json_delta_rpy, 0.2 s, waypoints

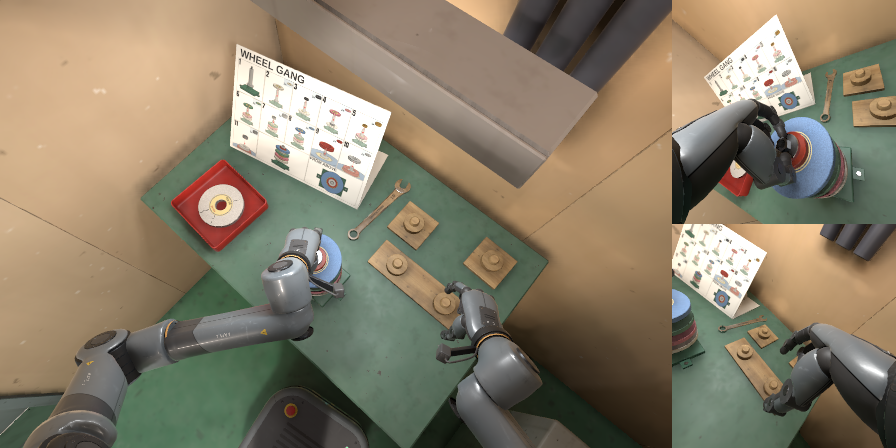R 563 -98 229, -7 23 -97, 96 28 -1, 48, tips 17 2 124, 27 90 125, 6 44 75, -13 40 67. L 519 209 185, -1 -1 -100, -89 -47 1, 12, tips 17 -27 108, 26 -66 109, 6 -43 75, -13 -40 66. Base. Camera 351 18 1076, 28 20 -94, 53 -85 -2

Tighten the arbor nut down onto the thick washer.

{"right": {"position": {"x": 0.3, "y": 0.0, "z": -0.4}, "thumb": {"thumb_x": 0.1, "thumb_y": 0.0, "thumb_z": 0.0}, "index": {"index_x": 0.0, "index_y": -0.2, "index_z": -0.4}, "middle": {"middle_x": 0.0, "middle_y": 0.1, "middle_z": -0.6}, "ring": {"ring_x": 0.0, "ring_y": -0.8, "ring_z": -0.5}}, "left": {"position": {"x": -1.3, "y": -1.4, "z": 0.9}, "rotation": {"roll": 0.9, "pitch": -0.5, "yaw": 16.5}, "grip": 0.07, "thumb": {"thumb_x": 0.0, "thumb_y": -2.5, "thumb_z": -0.1}, "index": {"index_x": 0.0, "index_y": 5.0, "index_z": 0.0}, "middle": {"middle_x": 0.0, "middle_y": 0.0, "middle_z": 0.1}, "ring": {"ring_x": -0.1, "ring_y": 0.0, "ring_z": 0.1}}}
